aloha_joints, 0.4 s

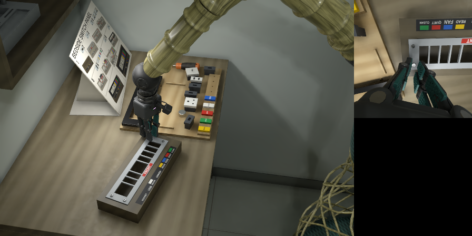R joints 132 1 -21 101 26 -35 27, 736 -412 851, 0 0 -100, 89 46 0, 16. Torso joints 584. Base. Camera 1052 649 1868, -28 -70 -65, -93 36 0
[2.305, 0.020, -0.359, 1.764, 0.447, -0.614, 0.465, 0.14, 0.584, 0.000, 0.000, 0.000]

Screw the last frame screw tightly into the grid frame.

[2.344, 0.157, -0.220, 1.755, 0.093, -0.579, -0.116, 0.14, 0.584, 0.000, 0.000, 0.000]
